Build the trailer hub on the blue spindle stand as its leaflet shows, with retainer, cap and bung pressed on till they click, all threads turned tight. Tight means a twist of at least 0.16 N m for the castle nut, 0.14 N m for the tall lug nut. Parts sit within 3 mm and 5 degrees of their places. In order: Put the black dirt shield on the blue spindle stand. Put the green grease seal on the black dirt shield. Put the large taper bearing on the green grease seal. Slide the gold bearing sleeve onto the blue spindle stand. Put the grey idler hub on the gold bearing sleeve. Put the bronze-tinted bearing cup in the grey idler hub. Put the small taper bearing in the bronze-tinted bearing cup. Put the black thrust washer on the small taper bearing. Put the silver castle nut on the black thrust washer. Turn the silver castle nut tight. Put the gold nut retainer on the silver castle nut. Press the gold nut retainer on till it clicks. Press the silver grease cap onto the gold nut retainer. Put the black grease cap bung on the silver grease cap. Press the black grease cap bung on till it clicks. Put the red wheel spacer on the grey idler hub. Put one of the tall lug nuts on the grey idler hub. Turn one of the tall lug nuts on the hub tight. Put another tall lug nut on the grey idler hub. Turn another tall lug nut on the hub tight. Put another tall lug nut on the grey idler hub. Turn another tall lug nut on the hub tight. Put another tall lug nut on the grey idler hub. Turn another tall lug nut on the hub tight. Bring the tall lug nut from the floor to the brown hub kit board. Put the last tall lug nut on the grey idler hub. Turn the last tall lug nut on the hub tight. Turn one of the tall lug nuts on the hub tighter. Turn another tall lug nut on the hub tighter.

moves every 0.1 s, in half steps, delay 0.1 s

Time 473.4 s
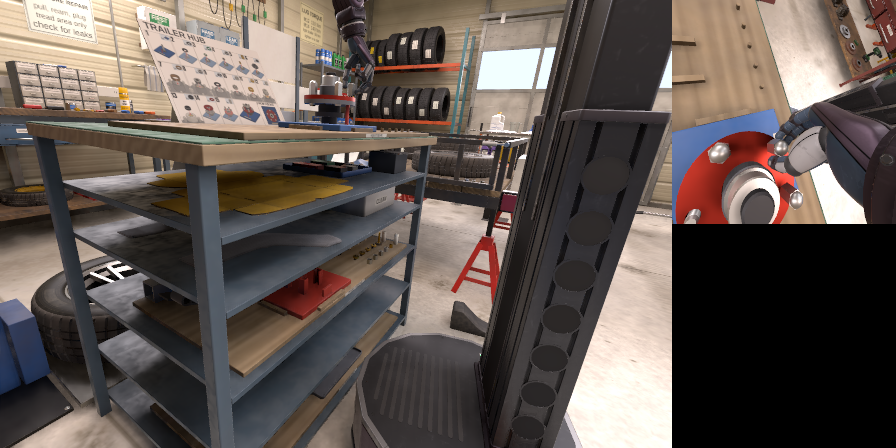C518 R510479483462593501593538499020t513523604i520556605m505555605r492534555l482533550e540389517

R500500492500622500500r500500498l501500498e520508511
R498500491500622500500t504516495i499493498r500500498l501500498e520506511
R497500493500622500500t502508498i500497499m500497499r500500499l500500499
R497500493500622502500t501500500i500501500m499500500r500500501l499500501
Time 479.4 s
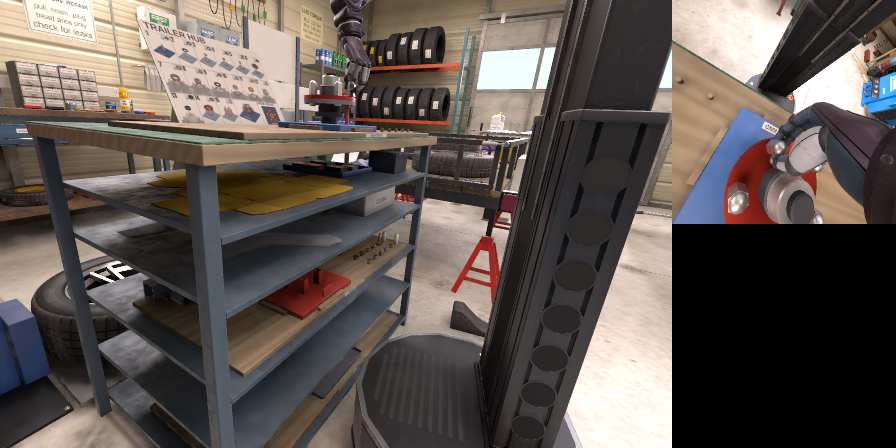C518 R510479483476593529559537429015t512525604i520553605m505552605r491534551l482533546e545391519

R501498496500534500500t501497500i500504500m500504500
R507500497500450500500t501495500i500506500m500506500
R508500500502394502500t502494500i500506500m500507500r500500502l500500501e476492489
R506500501502380500500t502500500i500499500m500500501r500500503l500500502e474488488
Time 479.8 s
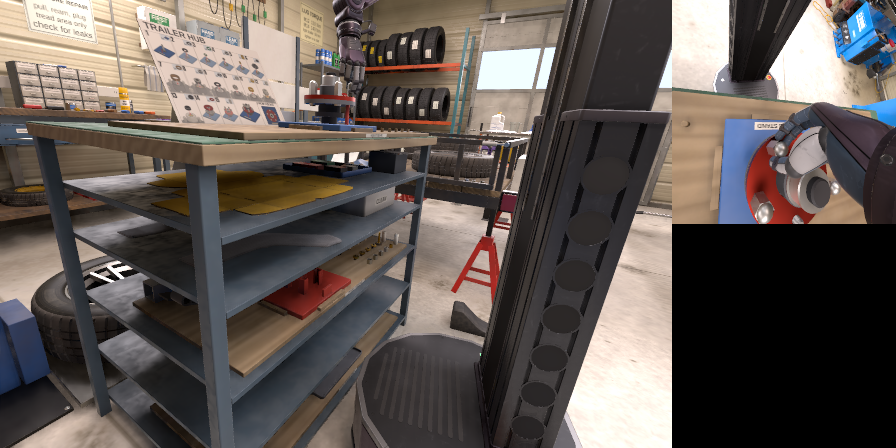C518 R510479483485593534537537415023t511521604i520557605m506556605r491534552l482533548e547392520

R503498503500378500500t501507500i499496500m500496500r500500502
R503498503500380498500t500505500i500496500m500496500r500500501
R503498505500380500500t500504500i500497500m500497500r500500501l500500501e478486489
R502498502500394500500t500505499m500498500r500499500
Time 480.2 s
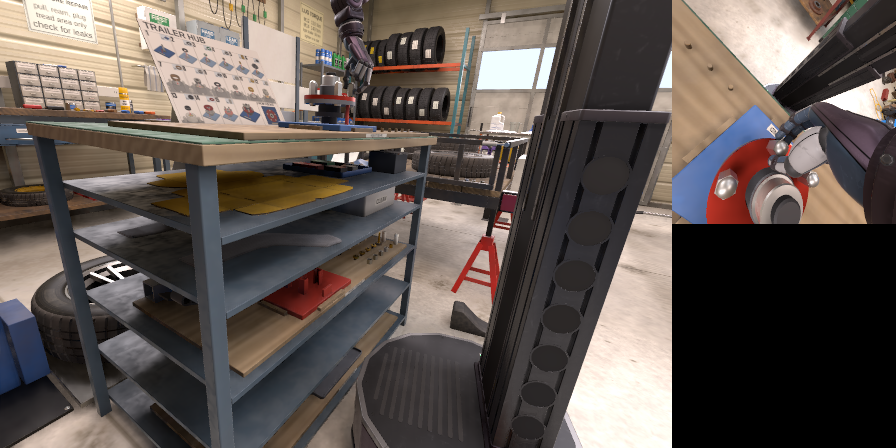C518 R510479483465593514586538465021t513522604i520556605m506555605r492534555l482533549e542390518

R500498498500468500500t501511497i499496499m499496498r500500498l501501498
R499500494502550500500t501515495i499493498m499493497
R499500494502606500500t500508497i499495498m500497498r500500497
R500500492500620500500t501509498i499493498m500496499l500500498e522512511
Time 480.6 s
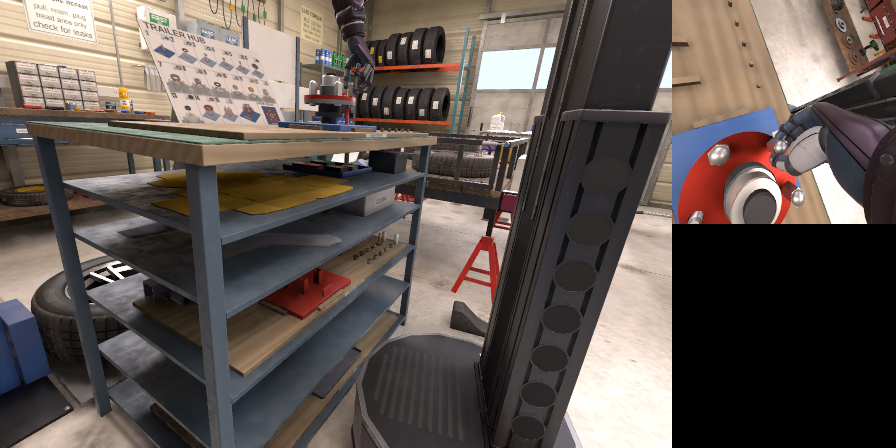C518 R510479483462593504592538491015t512526603i520555605m505552604r492534554l482533548e541389517

R499500494500620500500t502510497r500500498l500500498e524506513
R497500493500622502500t502509498i499495499
R497498493500622502500t501503500i500499500m500499500r500500501l500500501
R497498495500606502500t500499500i500502500m500502500
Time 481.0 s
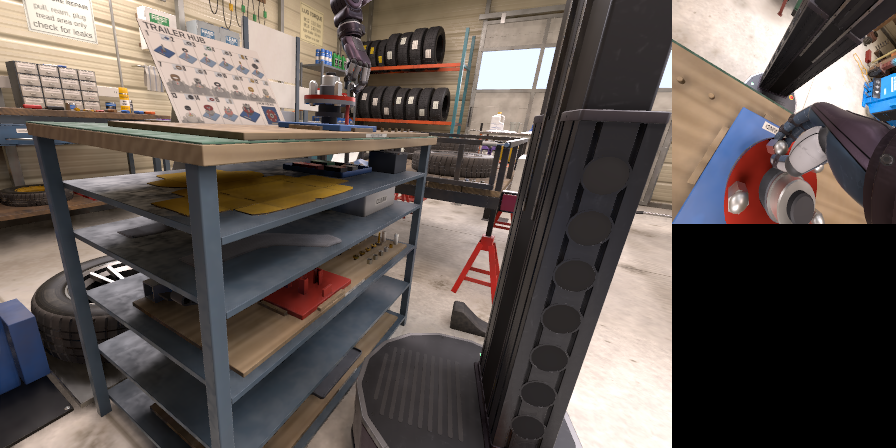C518 R510479483476593529559538429015t511525604i520553605m505552604r492534551l482534546e545391519

R501498496500532500500t501497500i500504500m500504500e505498503
R505500497500450500500t501496500i500505500m500506500
R506498499500394500500
R506500501500380500500t502503500i500497500m501499501r500500503l500499503
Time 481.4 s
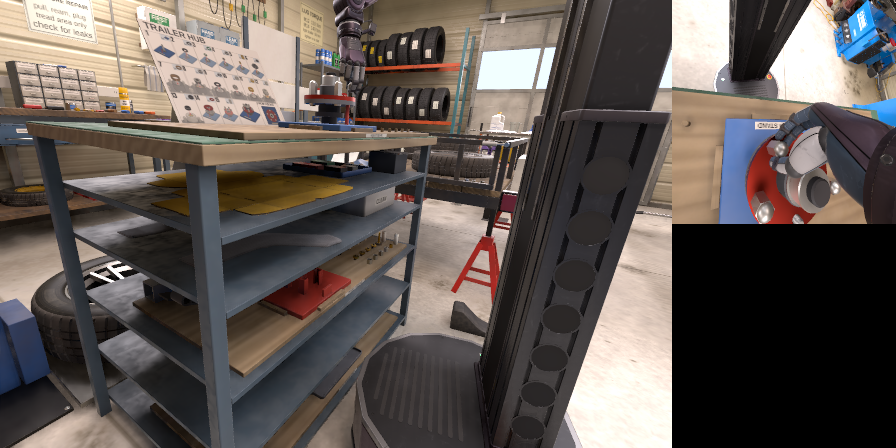C518 R510479483485593535536538415022t511521604i520557605m505555604r492534553l482533547e547391520

R505498503500378500500t502506499i500498500m500498500r500500502l500499502e474492486
R503500505500380500500t501504501i500497501m500498501r500500502l500500502
R502498502500378500500t501504500i499500500
R502500502502388500500t500510498i499497499m500497499r500500499l501501499e480488489
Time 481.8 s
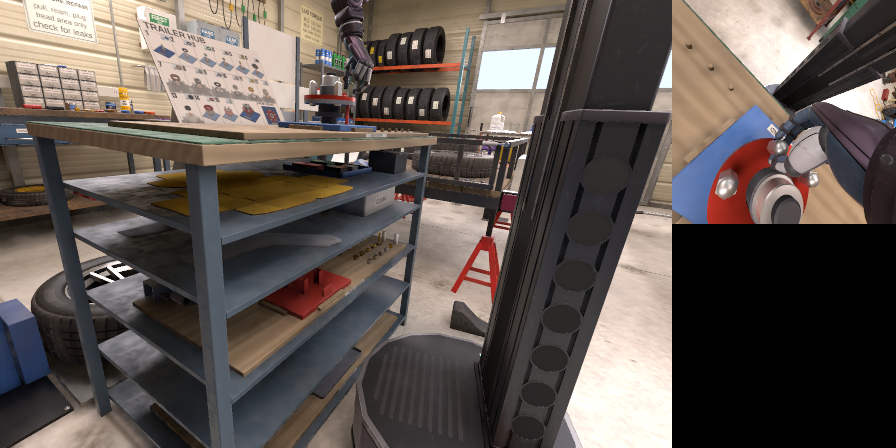C518 R510479483465593514586538466020t513523604i520556605m505555605r492534555l482533550e542390518

R502498500502424500500t501516495i499494498m500494497r500500497l501500498
R502498498500464498500i499493498m500494497l501500498
Rt501515495i499491498m500492498r500500498l500500498
R502498500500500500500t500509497i500493498m500496499r500500498l500500498
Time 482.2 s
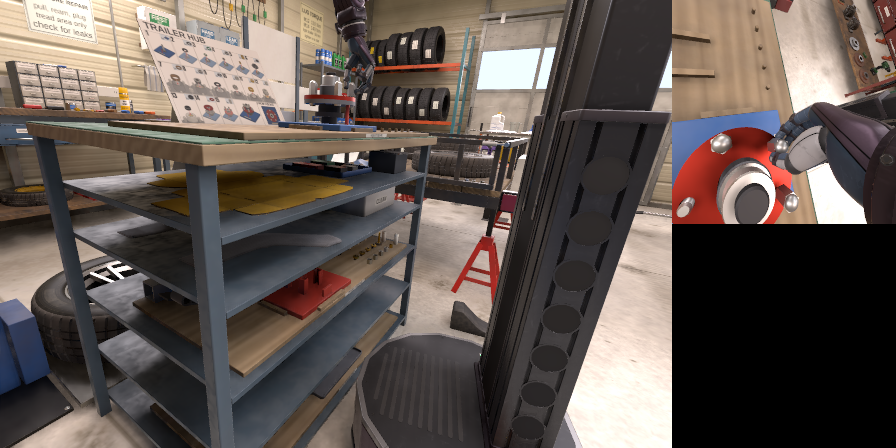C518 R510479483463593494592538514015t513527604i519556605m505554604r492534553l483533548e540388517

Rt500510497r500500498l500500498
Ri499494499r500500498l500500498
R501500496502524500500r500500498
R501500494502566500500t501509497i499496499m500497499r500500498l500501498
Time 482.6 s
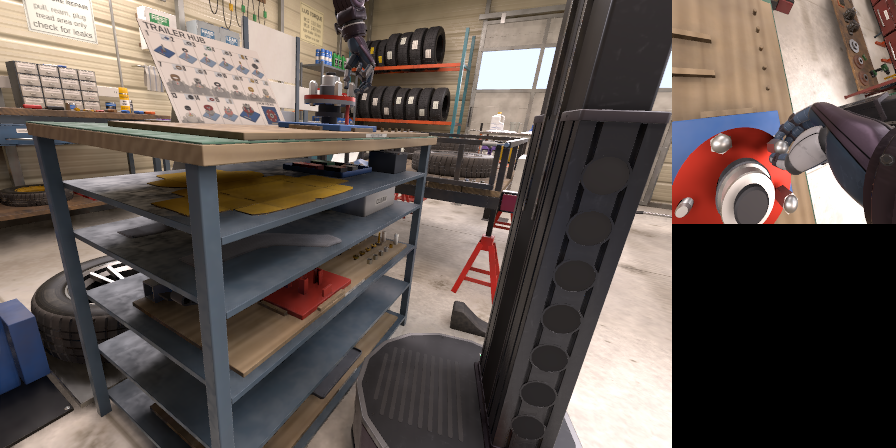C518 R510479483463593494592537515015t513526604i520554605m505553604r492533551l482533546e540388517

R500500492500602502500t501507498i500497499m500498499r500501498
R500500492500616502500t501505499m500499500e522506513
R500498492500620502500l500501499
R498498491500620500500t502508498r500501500
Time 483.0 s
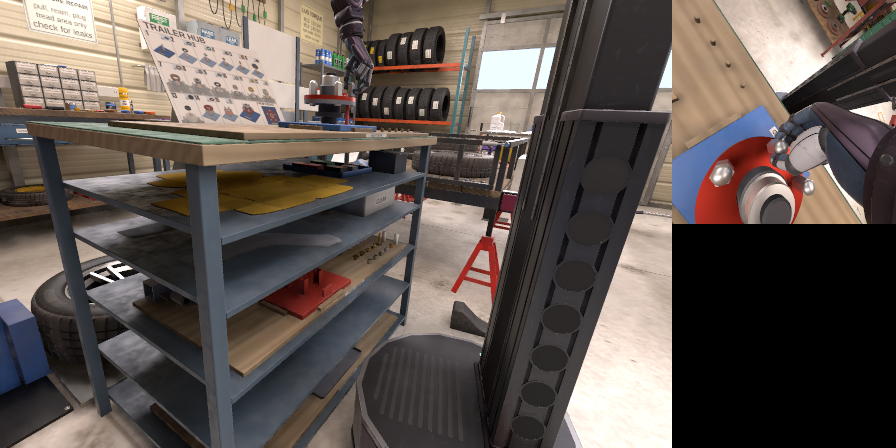C518 R510479483465593514586538465016t512525604i520554605m505553604r492534548l482534544e542390518

R498498491500620500500t502504499i500499500
R497498493500620502500t501500500i500501500m500500499r500499500l500499501
R499498494500574502500t500498500i500502500m500503500r500499500e518500510
R505498495500490502500t501496500i500504500m500505500
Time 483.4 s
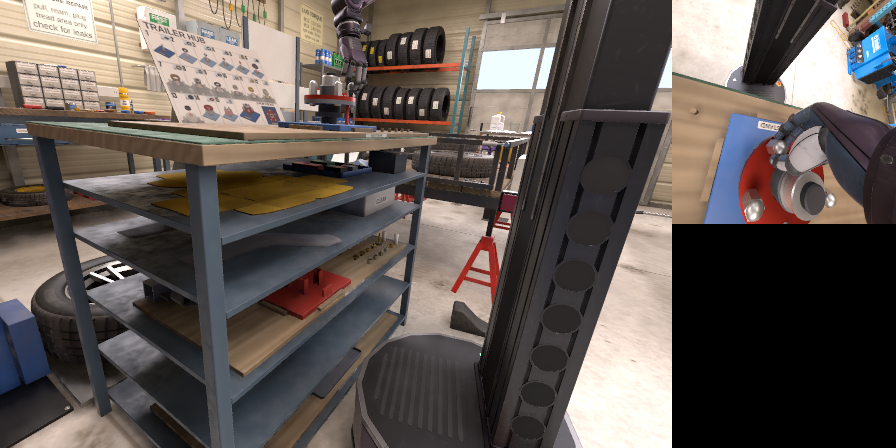C518 R509479483486593535536538415017t511524604i520554605m505552604r492535548l482535544e547392520

R507498497500416500500t502494500i500505500m500507501r500500501l500500501
R506500499500384500500t502494500r500500502l501499502
R503500503500380500500t501504499i499499500m500500501r500500507l501499506e472490486
R503500505500380500500t501512498i499495499m500495499r500500505l501499504
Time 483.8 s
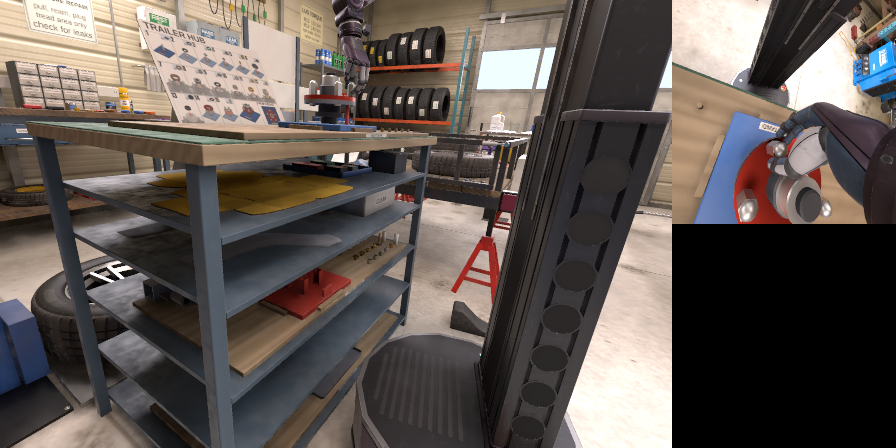C518 R510479483476593529560538429029t512518605i520559605m505559605r492534549l482534545e545391519

R503498505502378500500t500505500i500497500m500496500r500500504l500500503
R503498503502380498500t500498501i500497501m500497501
Rt500502499i500501500m501500500
R501500496500510500500t501512497i499496499m500495498r500500498l500500499e498498500
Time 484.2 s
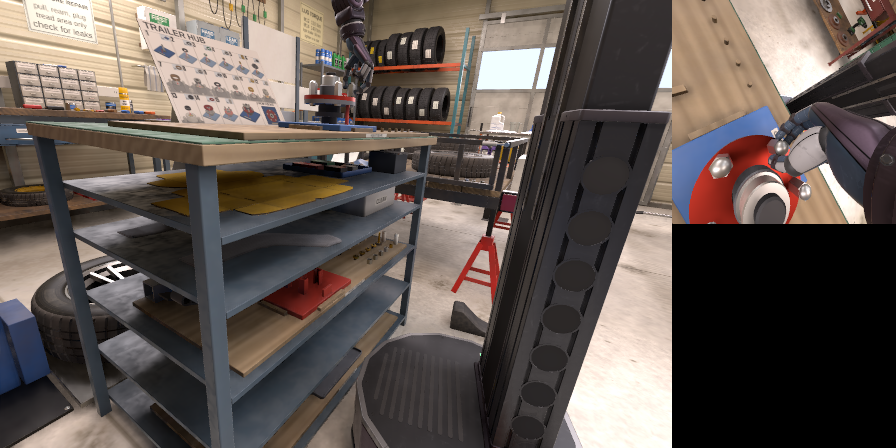C518 R510479483462593503592538492021t513522604i520556605m505555605r492534555l482533550e541389517

R499500494500582500500t501518495i499492498m500492497l501500498
R500500492500616500500t501511497i500495499m500495498r500500497
R500500492500622500500t502512497i499495499l501500498
R500500492500622502500t503514496i499494498m500495498r500500498l500500498e526508514
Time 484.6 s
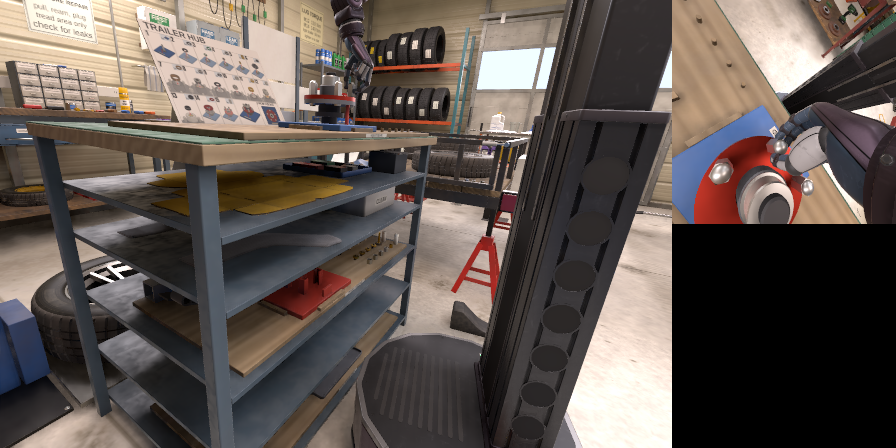C518 R510479483467593518582538458015t512526604i520555605m505553604r492534553l483533548e543391518

R497500493500622502500t501507498i499497499m500498499r500500499l500500499
R497498493500622500500t500501500i500501500m500501500r500500501l500500501
R499498494498574500500t500498500i500503500m500503500
R505500497500490500500t501496500i500505500m500505500
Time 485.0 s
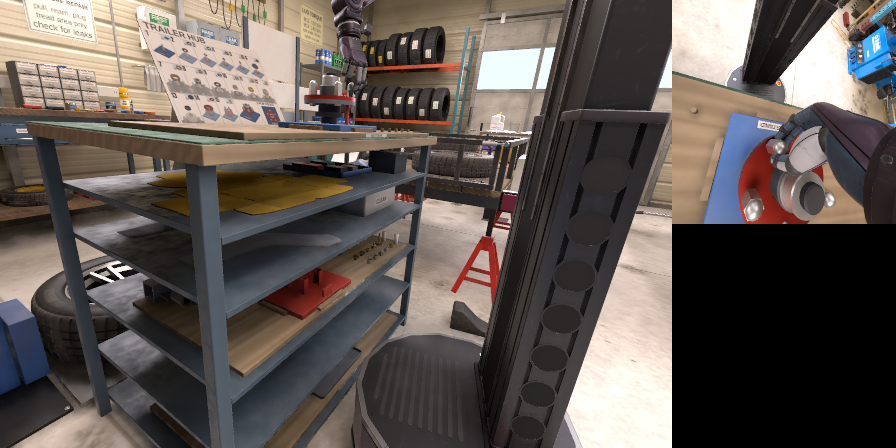C518 R509479483485592535536538415016t511525604i520555605m505553604r492533552l483533547e547392520

R508500500500418500500t502495500i500505501m500507501r500500501l500500501e483494492
R506498499500386500500t503495500r500500502l500500501e476490489
R504498501500380500500t502500500i500496500m500497501r499500503l500500502
R503500503500380500500t501500501i500494500m500496501
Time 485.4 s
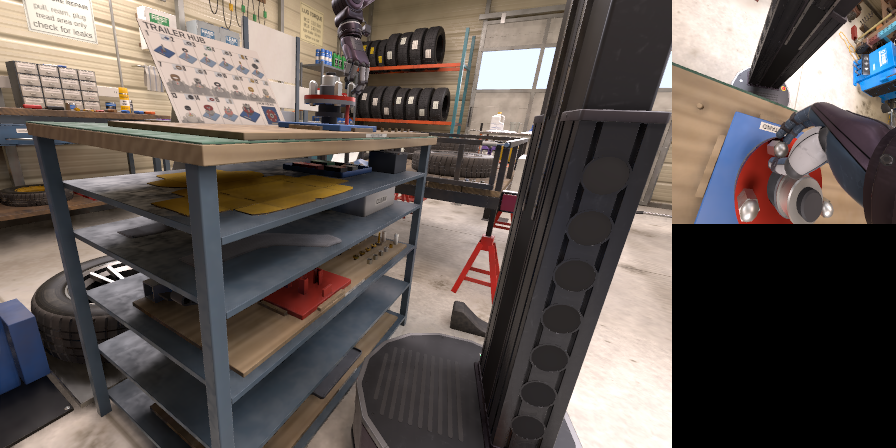C518 R510479483476593529560538429028t512519604i520560606m505559605r492533553l482533548e545391519

R503500505500380500500m500495500e478486489
R503498505500380500500t500504499i500499499m500500499
R500498502500426500500t501512497i499495498m500496498r500501498l500500499
R499500496500510500500t501518496i499493498m500494498r500500497l500500498
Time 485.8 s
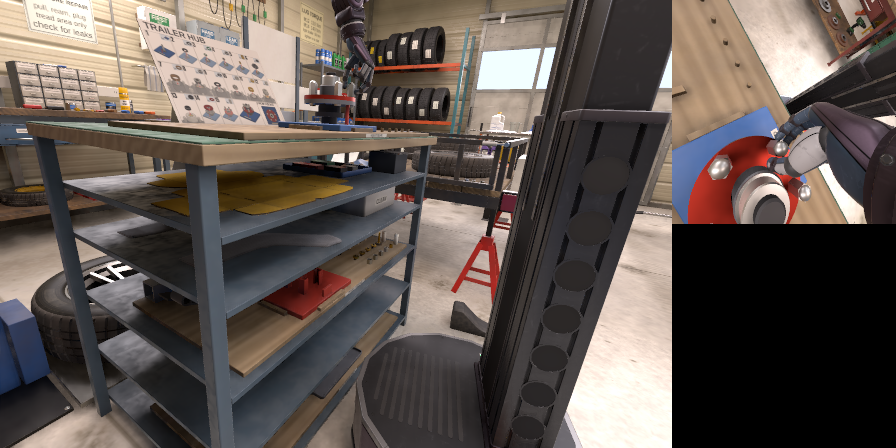C518 R510479483462593503592538492022t513520605i520555605m505555605r491533556l482533550e541389517

R500500492502584500500i499493498l501500498
R500500492500616500500t501509498i499493499r500500498l501500498e518510510
R498500491500620500500r500500498l501500498
R497500493500620500500t502511496r500500498l500500498
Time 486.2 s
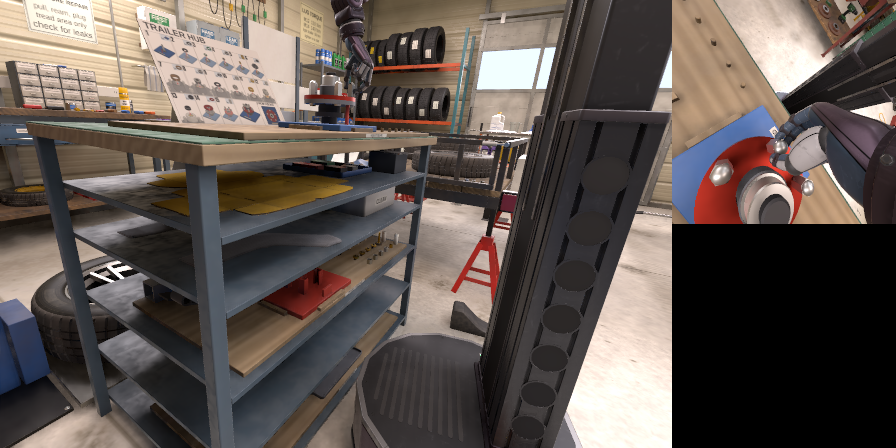C518 R510479483465593514586538465015t512525604i520554605m506553604r491533553l482533548e542390518

R497500493500620500500t501506498i500497499m500498499r500500499l500500499
R495500493500620502500t500501500i500500499m500501500r500500501l500500501e530506515
R499498496500574502500t501499500i500503500m500503500
R503498497500490502500t501497500i500505500m500505500
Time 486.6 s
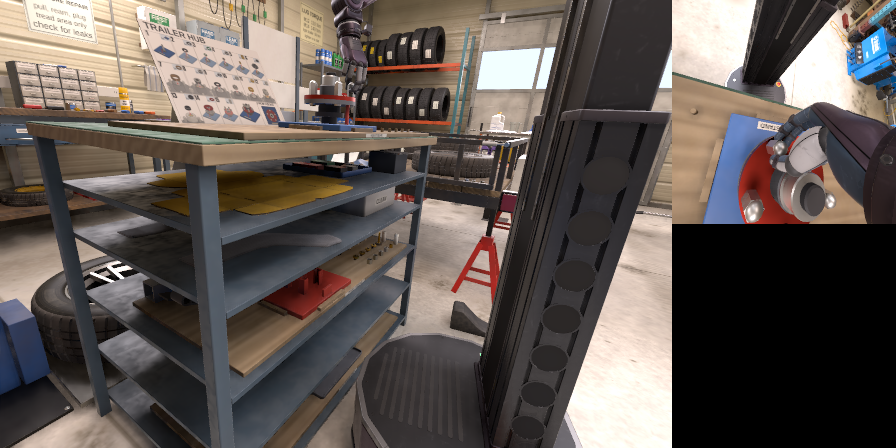C518 R509479483486593535536538415016t511524604i520553605m505552604r492533551l482533546e547392520

R506500499500418500500t502495500i500507500m500507500r500500501l500500501
R506500499500386500500t502494500i500505500m500506501r500500502l500500501
R505498503502380500500t501504500i500499500m500500501r500500503l500500502e470490485
R503498503502380500500t501512499i500494500m500495500r500501501
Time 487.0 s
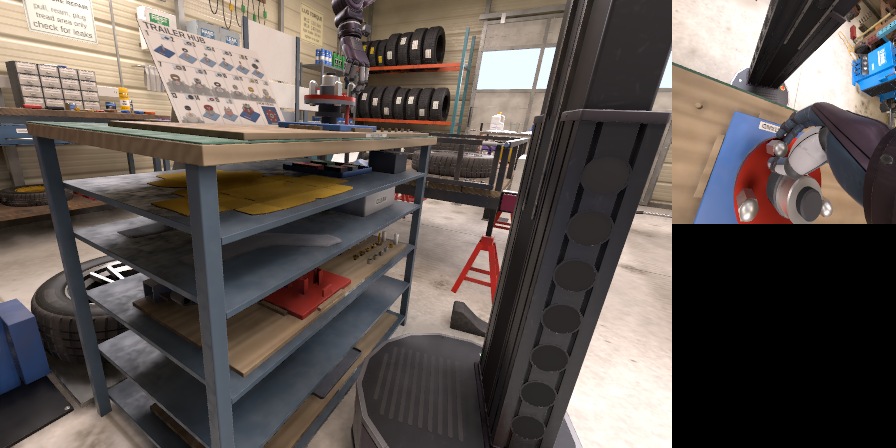C518 R510479483476593528559537429029t513519604i520560605m506559604r492533553l482533548e545392519

R503498505502380500500t500505500i500497500m500496500r500501501l500500502
R503500503500378498500t499499500i500496500m500496500
R502500502500404498500t499505499i500499500m500499500l501500500e485488493
R502498500500444500500t501513497i499496499m500496499r500500498l501500498
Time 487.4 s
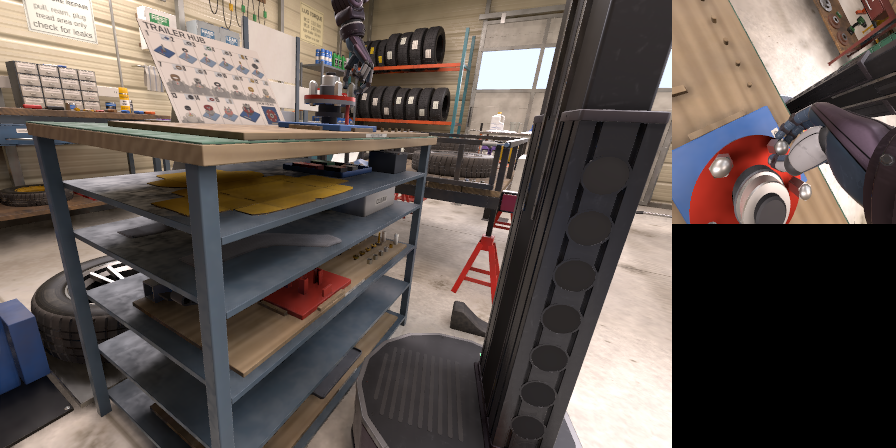C518 R510479483462593503592538492020t513523604i520556605m506555605r492534555l482533550e541390517

Rt502518494i499493498m499494497
Rt501510497i499495499m500496498r500500498l501500498
Rt500510497i499494498m500495498r500500498l500500498
R502498498502508500500t500513496i499492498m500495498r500500498
